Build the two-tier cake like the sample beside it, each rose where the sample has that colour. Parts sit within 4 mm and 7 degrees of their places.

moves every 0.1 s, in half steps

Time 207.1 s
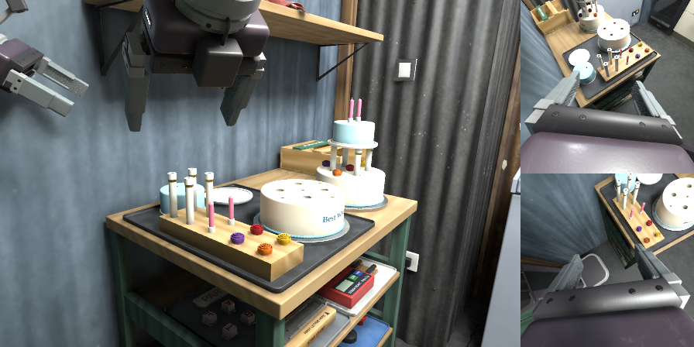C514 R481508350468573561588499548094e492398312 L420508414578556530517527405094e373408385

R498498499 L498498499
R498498499500498500500
R494500495500492497500
R489504489499482492500
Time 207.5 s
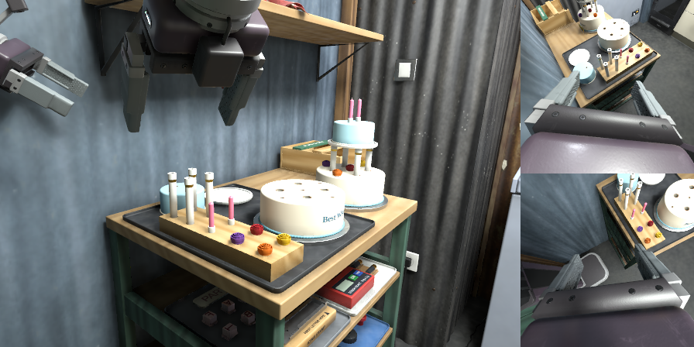C514 R480509349467573559586497552094e492398312 L420508414578556530517527405094e373408385

R484506482500470487500
R480508474499458482500
R479510466499444479500
R480512457500432474500
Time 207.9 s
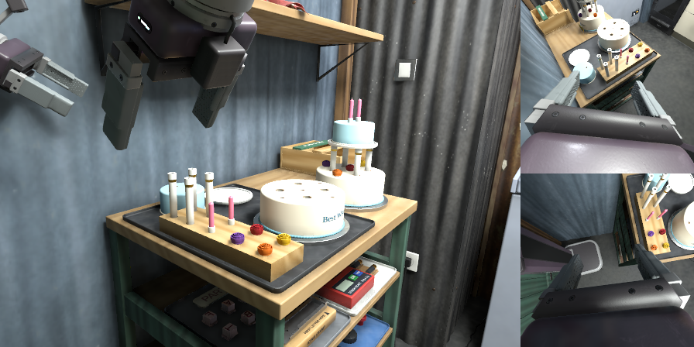C514 R476511343459579546561487578094e491397313 L420508414578556530517527405094e373408385

R487514449502420468500
R497514442503408464500
R510516439504398462500
R527516440505388461500
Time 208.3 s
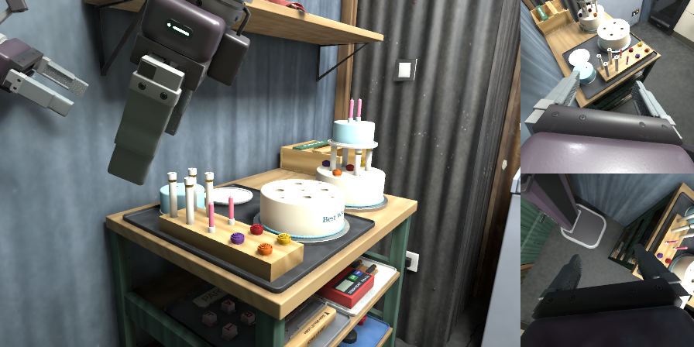C514 R477514331459589519492476597094e488395315 L420508414578556530517527405094e373408385

R546514444506380459500
R564510454509370459500
R577504469510362457500
R587496492510358457500
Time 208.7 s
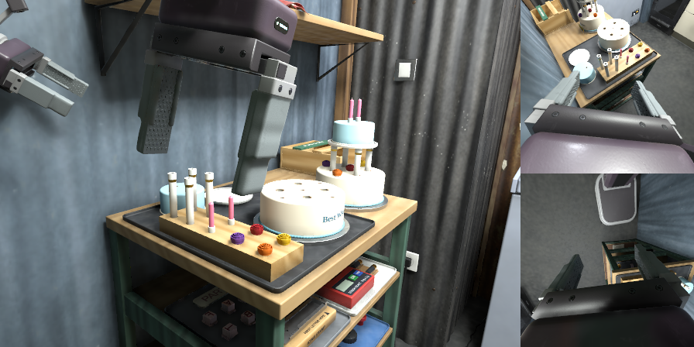C514 R491516322482598497411486544094e485393317 L420508414578556530517527405094e373408385

R592490516510354457500
R589482539509350459500
R582474561508348461500
R567468577507348462500
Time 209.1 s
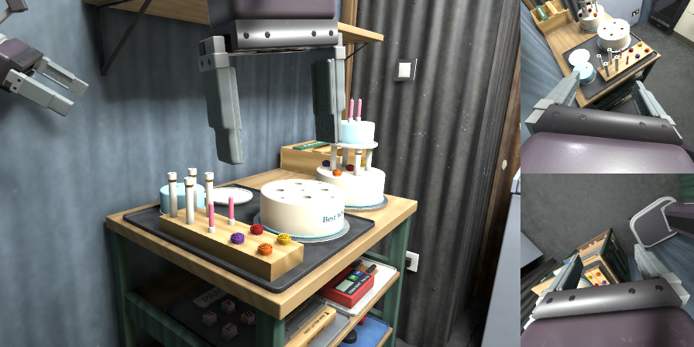C514 R509512332515599503422513439094e480391319 L420508414578556530517527405094e373408385

R547462590505350464500
R522460596504354465500
R499462596505358468500
R481464589503364470500
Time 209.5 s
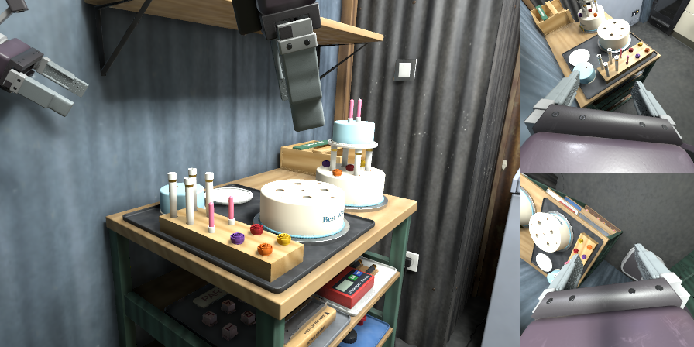C514 R512505352523594527519523404094e476388320 L420508414578556530517527405094e373408385

R464466579504372472500
R454470563502380474500
R447476548503390477500
R446480534502400481500
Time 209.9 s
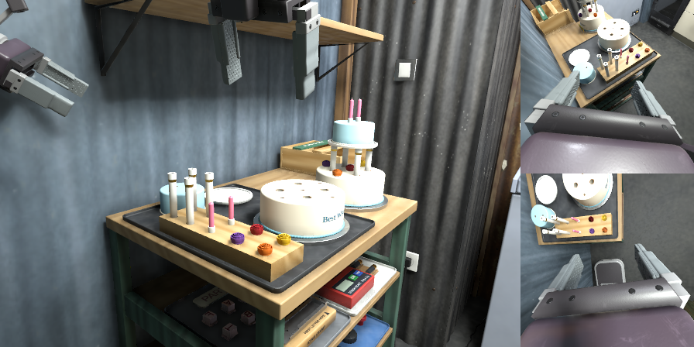C514 R503499364510590542588512453094e473386321 L420508414578556530517527405094e373408385

R449484523501412483500
R455488513500426487500
R461490505500438490500
R469494501499452492500
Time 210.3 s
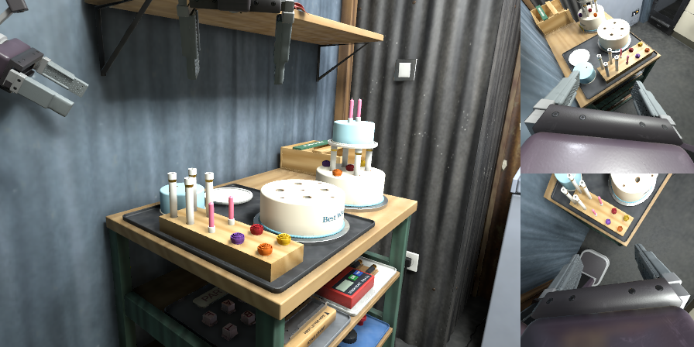C514 R494497367496590543600502504094e471384321 L420508414578556530517527405094e373408385

R478496498499466494500
R487498497500478497500
R494498498
hold
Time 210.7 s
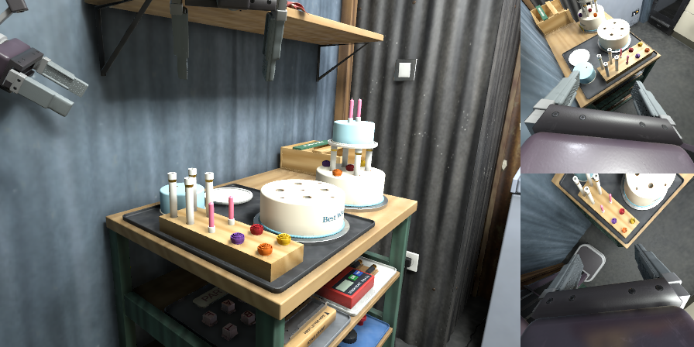C514 R492497367493591541599500517094e471384321 L420508414578556530517527405094e373408385

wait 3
R500498497
hold
hold
R498498499
B500497502
B501491507
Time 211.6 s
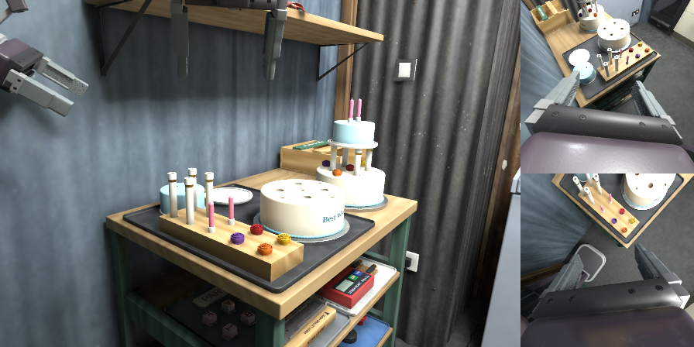C514 R492497367493591542599500517094e471384321 L420508414578556530517527405094e373408384

B502482514
B503474520
B504466526
B505460531
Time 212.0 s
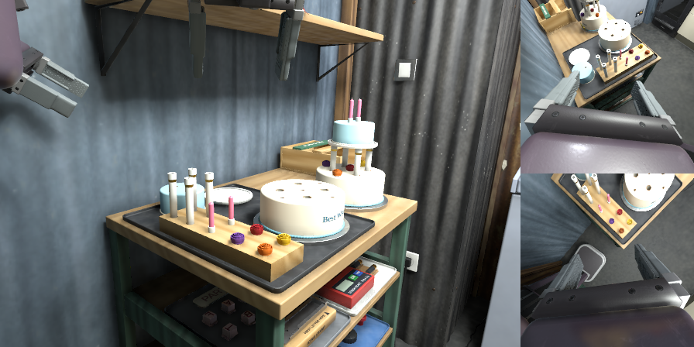C514 R497496367490591541597500523094e480384320 L423508410576555534523526406094e378408378

B506454536
B508447541
B509442545
B509438548
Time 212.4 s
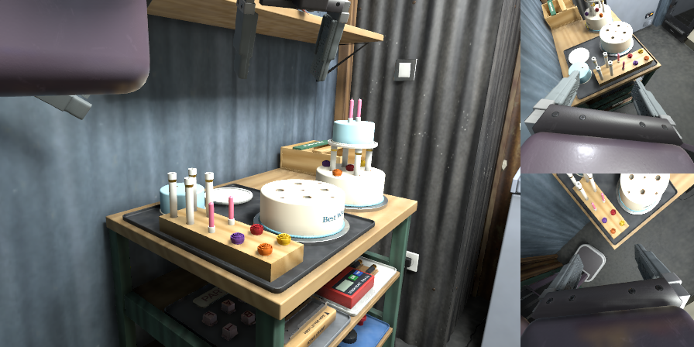C514 R510496369486591540594500534094e499384320 L431508403571555543534527410094e391408365

L506500499 B509434551
B510431554
B511430555
B511429555
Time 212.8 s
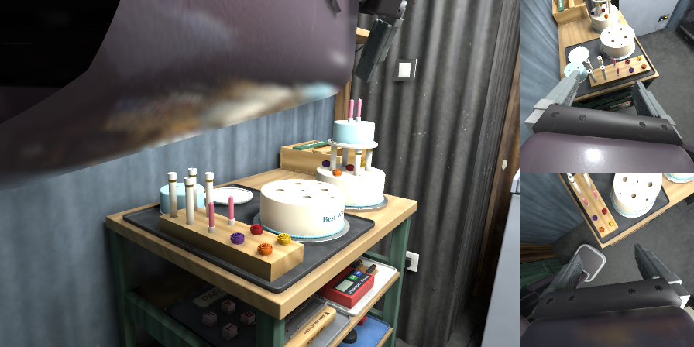C514 R528496373479591537587500548094e523384323 L445508394564555554547527416094e410408351

B511429555
B511430555
B510432554
B509435551
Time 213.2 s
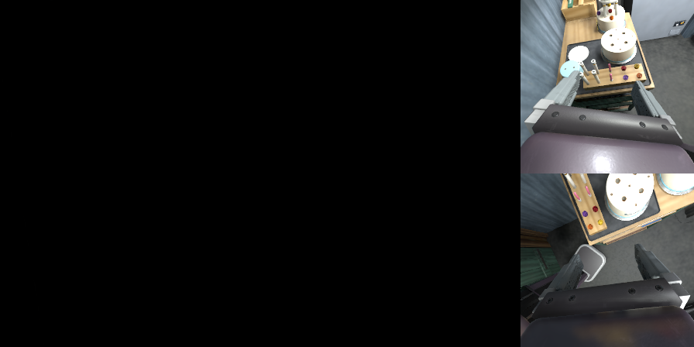C514 R545497380474591533578500562094e548384330 L459508388554556563560527425094e432408339

B509438548
B509442545
B508448541
B506454536
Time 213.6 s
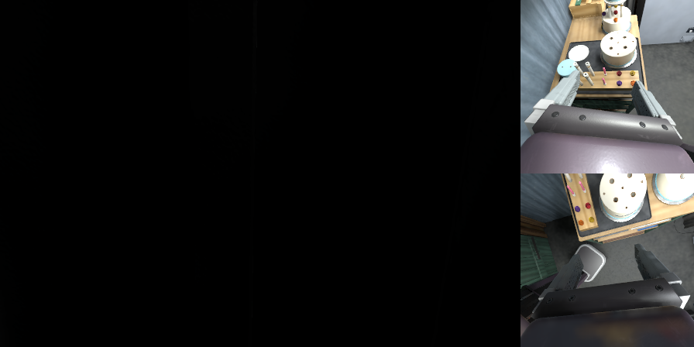C514 R558497389469591529569500572094e568384339 L472508384545556570570527434094e451408333

B505460531
B504467525
B503475519
B502483513
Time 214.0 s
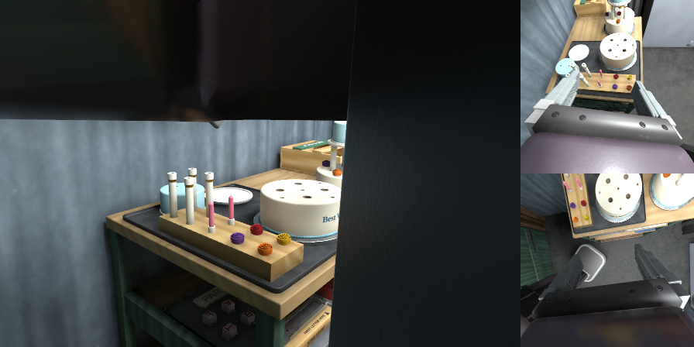C514 R564497394467591527564500577094e578384346 L479508383540556573575527439094e462408330

B501491507
B501496505
B502493511
B504486523
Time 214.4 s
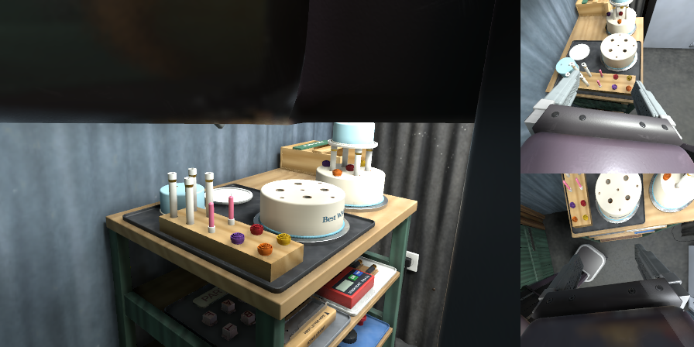C514 R564496396467591526561500579094e580384348 L479508382537555574577527442094e465408329

B507478535
B510471546
B512465556
B514461564
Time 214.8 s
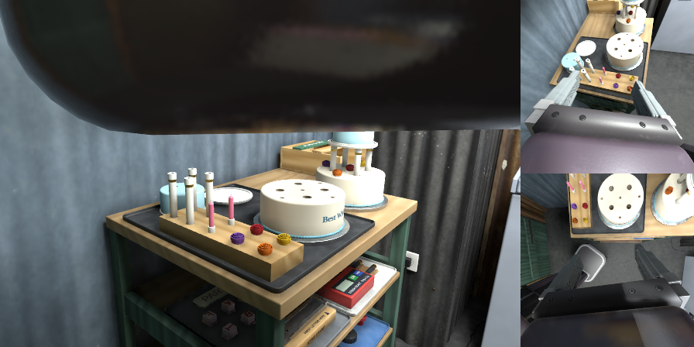C514 R563496403464591522553500585094e584384360 L480508381529555578582527450094e472408326

B516457571
B517455575
B518453578
B518452579
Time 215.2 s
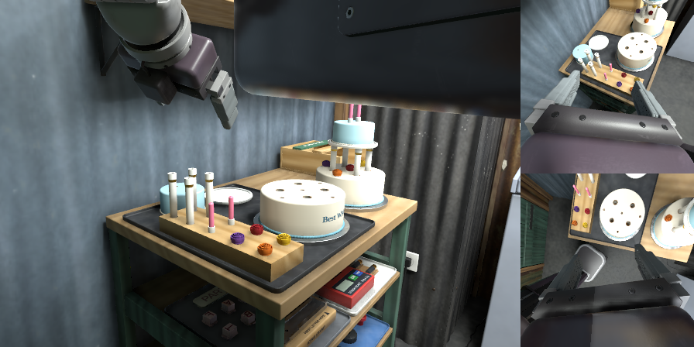C514 R555496419460591513530500595094e587384380 L480508377509555583592527472094e485408322

B518453577
B517455574
B515459568
B513463560
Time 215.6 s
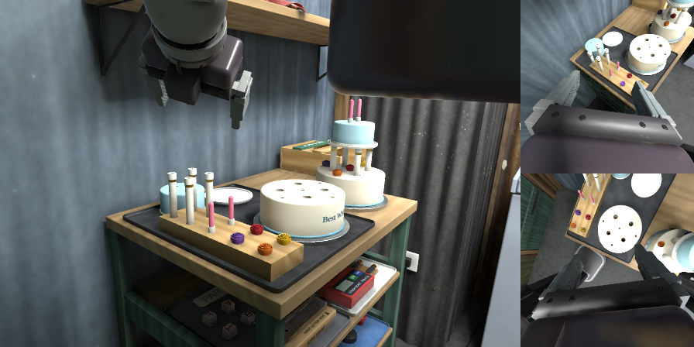C514 R547497431458591504511500599094e585384400 L482508375493556583596527490094e498408321

B511468552
B509475542
B506482530
B504489518
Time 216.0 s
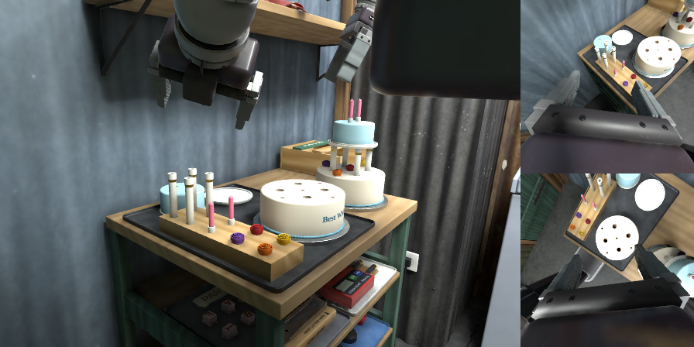C514 R539497439458591498496500600094e581384412 L483508374480556581596527505094e506408322

hold
hold
hold
hold
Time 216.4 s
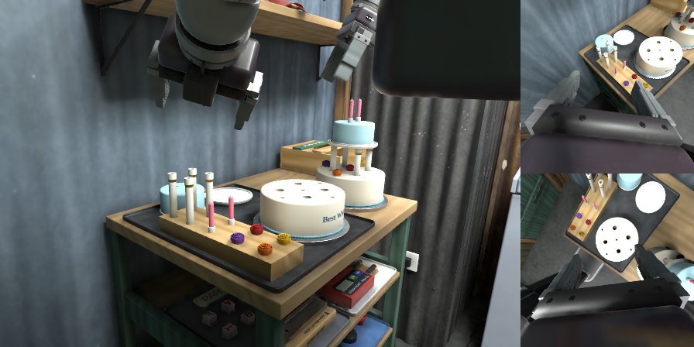C514 R538497439458591497494500600094e581384413 L482508373479556581596527506094e506408323

hold
hold
R502502501 L502502501
R501512498e500514500 L501512498e500514500
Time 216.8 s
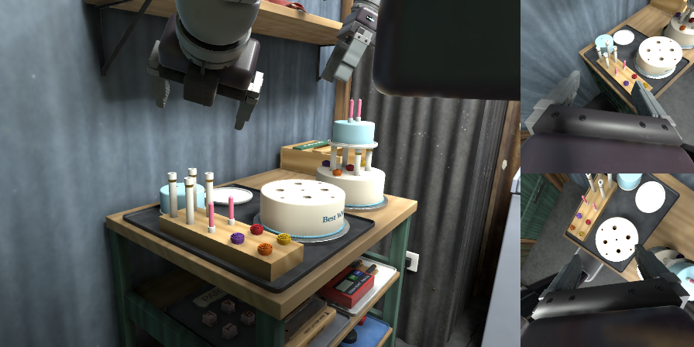C514 R538497439458591497494500600094e581384413 L483508373479556581596527506094e506409323

R501526498e501528498 L501526498e501528498
R501534498e501538498 L501534498e503536500
R501532498e501534498 L501532498e501532498
R501520498e501522498 L501520498e500520500
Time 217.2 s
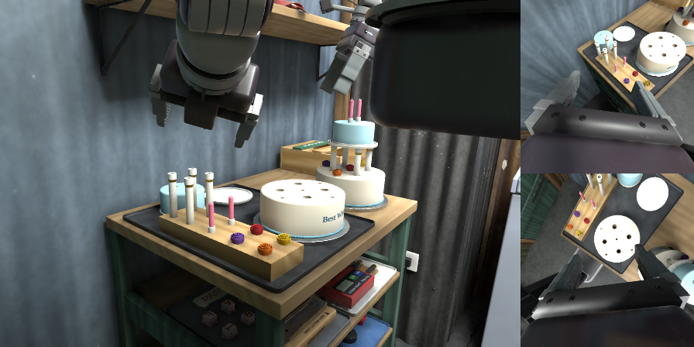C514 R538503439458591497494500600094e581391413 L483515373480556581596527506094e506415323

Re500506500
hold
hold
hold
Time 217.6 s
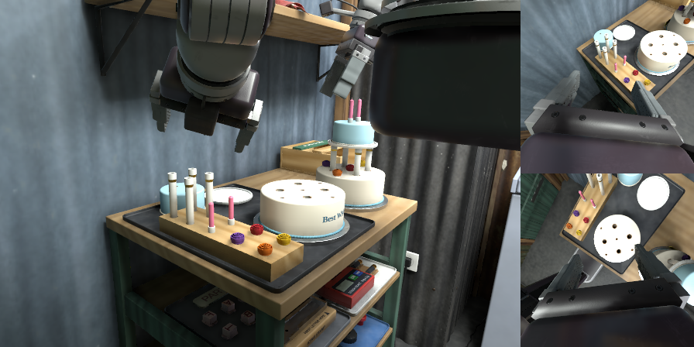C514 R538504439458591497494500600094e581391413 L483516373479556581596527506094e506416323

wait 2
L506500499499504502500
L513502500495512504500
L520504498492520507500
L526506495490528510500
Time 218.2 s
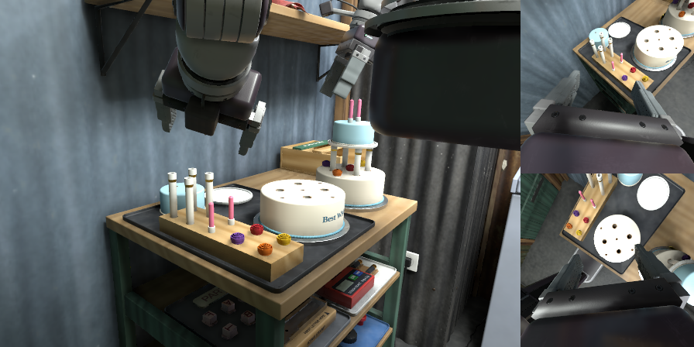C514 R538504439458591497494500600094e581391413 L485517373485558580596529497094e506416323

L532510492486536515500
L538514487482542516500
L539516480480550520500
L539518470479558524500
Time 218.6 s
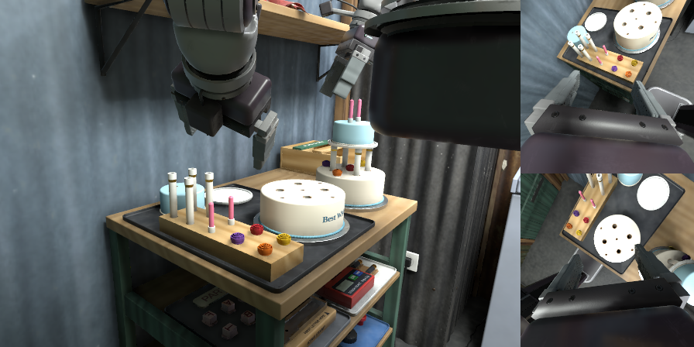C514 R538504439458591497494500600094e581391413 L492520370501567575585538465094e506414323

L536520460477566530500
L529522449474574533500
L520522439473580538500
L505522428472586542500
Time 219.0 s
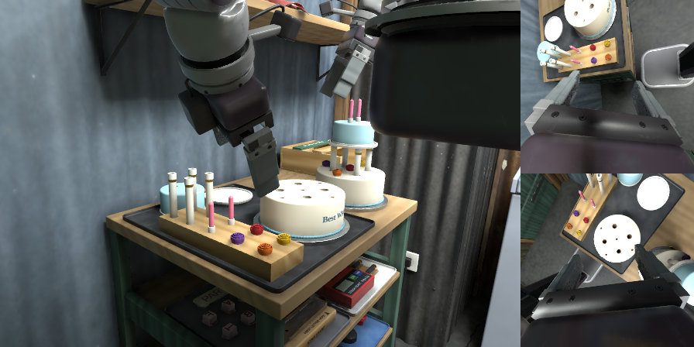C514 R538504439458591497494500600094e581391413 L498524360518581556543544422094e507411323

L486520421473594545500
L470516418473600548500
L460508418473604548500
L455502422476612544500e496480505
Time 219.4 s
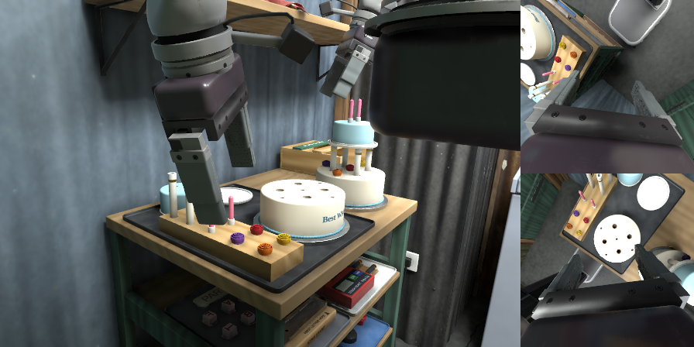C514 R538504439458591497494500600094e581391413 L493528343517595525465530411094e507408322

Re499498502 L444498431477618543500e491482505
Re501500498 L433492443478622541500e491482505
Re504502495 L424484458479624540500e495482504
L420478476479628540500e500482503
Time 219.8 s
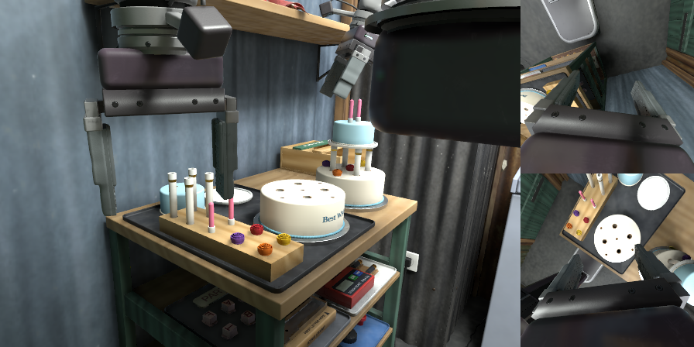C514 R538504439458591497494500600094e581391413 L479526330498600503404499473094e506404323

Re501500498 L421472494482628539500e498484503
Re501500498 L425468512482628536500e499484502
L431464527483628535500
L444462543485628532500
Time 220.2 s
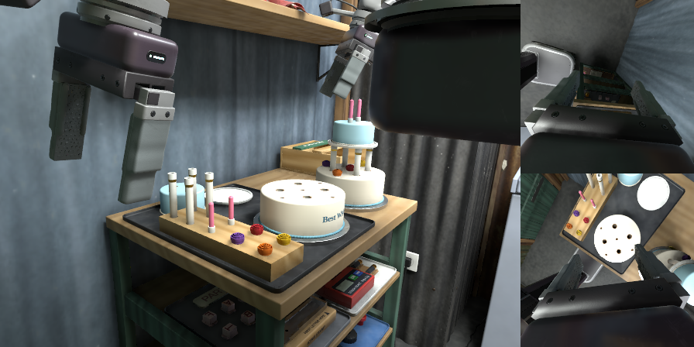C514 R538504439458591497494500600094e581392412 L463520332474596505426477563094e505401323

L461464550485624529500
L477466556486620527500
L494468556488616526500
L510472556489614524500
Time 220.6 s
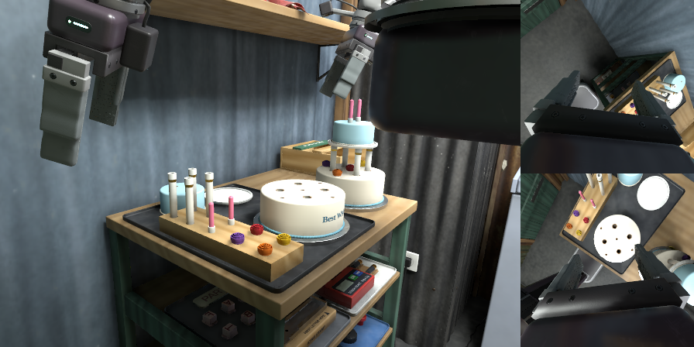C514 R538504439458591497494500600094e581392412 L457514342467592521498478597094e506398323

L521476552491608521500
L527476547495602519500
L535478540498596516500
L539480531497588513500
